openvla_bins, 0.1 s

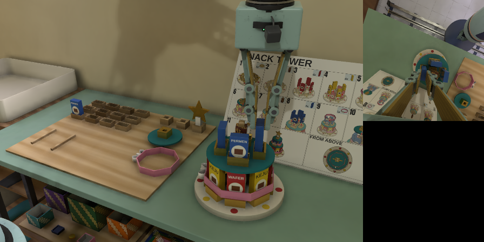R 175 -8 760, 4 89 46, -97 -8 23, 17. Camera 551, -4 -89 -45

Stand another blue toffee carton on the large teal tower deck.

128 131 130 128 128 128 19
